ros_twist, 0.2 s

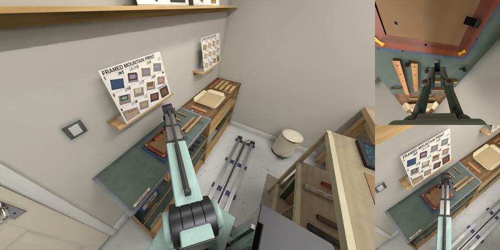R 573 -535 84, 14 -31 -94, 97 24 7, 11. Base. Head -56 42. Camera 1 100 841, 41 -62 -67, -83 -55 0

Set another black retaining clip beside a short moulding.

twist: {linear: {x: -0.062, y: 0.106, z: -0.042}, angular: {x: 0.48, y: 0.21, z: -0.53}}
gripper: {position: 0.000}
cmd_vel: {linear: {x: 0.000, y: 0.000}, angular: {z: 0.00}}
head: {pan: 0.00, tilt: 0.00}
